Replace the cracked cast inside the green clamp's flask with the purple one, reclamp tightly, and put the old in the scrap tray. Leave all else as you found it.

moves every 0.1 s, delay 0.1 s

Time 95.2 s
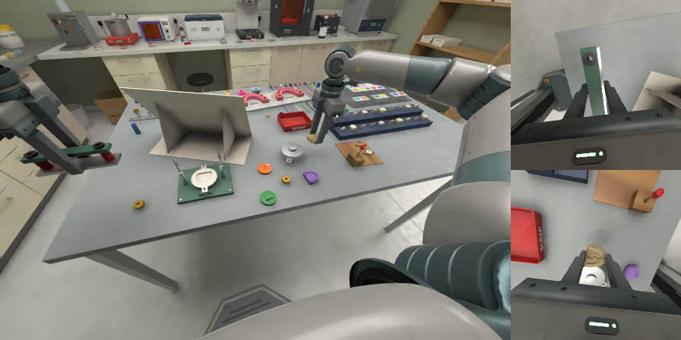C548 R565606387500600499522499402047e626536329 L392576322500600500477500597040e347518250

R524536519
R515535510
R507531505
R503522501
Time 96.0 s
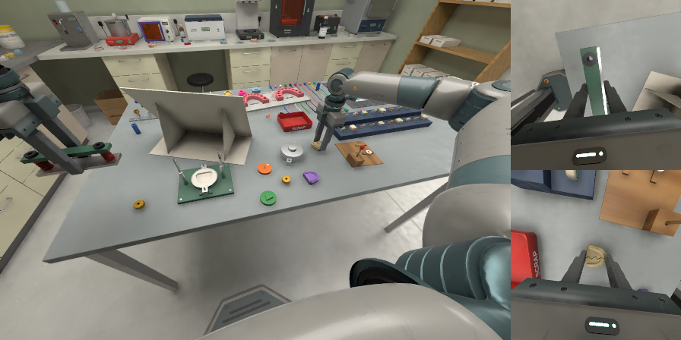C548 R573621394500600500522500402047e628544329 L392576322500600500477500597040e347518250

hold
R500504499501500501519
R500503499
R500499499
R500493498
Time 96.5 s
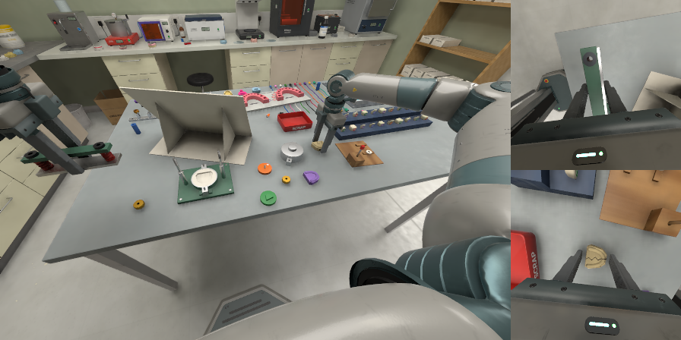C548 R573622394500600500522500402066e628544329 L392576322500600500477500597040e347518250

R500489497500500500500
R500484498
R499476497500498500500e498490501
R498468494500494500500e499485499
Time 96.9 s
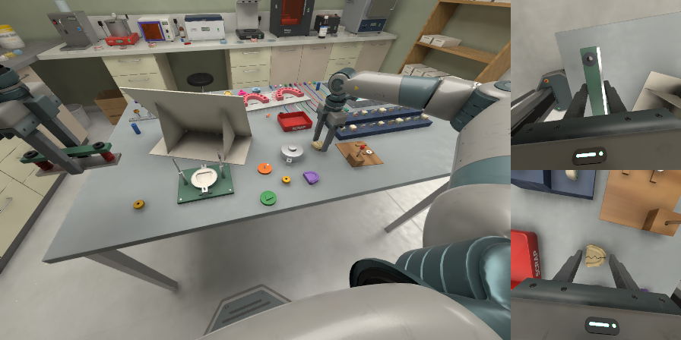C548 R573620394500600500522500402066e628543329 L392576322500600500477500597040e347518250

R495463486500485500500e502486497
R492464476500476500500e505489494
R487471464500462500500e508491491
R483480454500451500500
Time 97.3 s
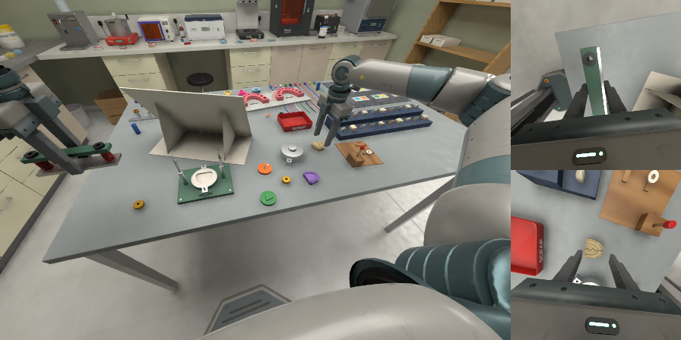C548 R571610390500600500534500406066e629539327 L392576322500600500477500597040e347518250

R479488446500441500500
R477493441500436500508
R476497438500433500500
R477498438499433499500e505499495
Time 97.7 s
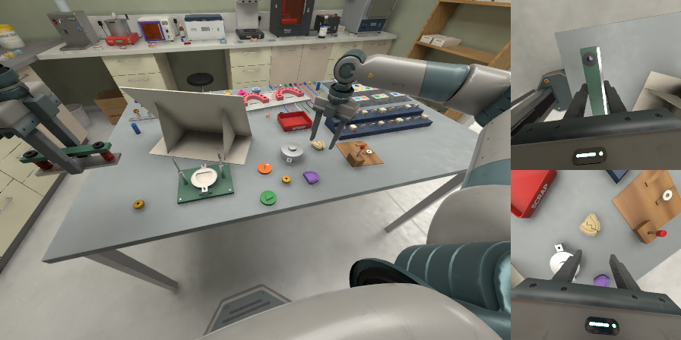C548 R565604375500600501581501441074e633538323 L392576322500600500477500597040e347518250

R479499443499438500500
R481499451499447500500
R485499462499459500500
R490499472499471500500
